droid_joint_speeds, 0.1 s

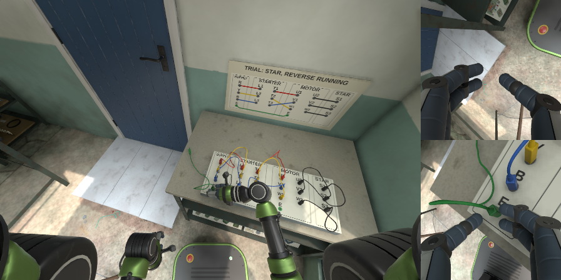R joints -10 -21 122 63 -80 70, 388 -18 857, 43 44 -79, 36 -88 -30, 21, tips 0 -20 145, 12 20 147, -12 18 147. L joints -3 -48 129 4 -95 13, 192 221 752, 43 7 -90, -89 -16 -44, 21, tips 0 20 145, 12 -19 147, -12 -19 147. Torso joints 609. Base. Head 0 53. Camera 105 0 1607, 61 0 -80, 0 -100 0

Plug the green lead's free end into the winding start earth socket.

[0.02, -0.68, 0.48, -0.11, 0.52, -0.94, 0.81, 0.000, 0.000, 0.000, 0.000, 0.000, 0.000, 0.000, 0.000, 0.000, 0.00, -0.01, 0.00, 0.00, 0.01, 0.00, 0.83, 0.000, 0.000, 0.000, 0.000, 0.000, 0.000, 0.000, 0.000, 0.000, 0.000, 0.000, 0.000, 0.00, 0.00, 0.00]
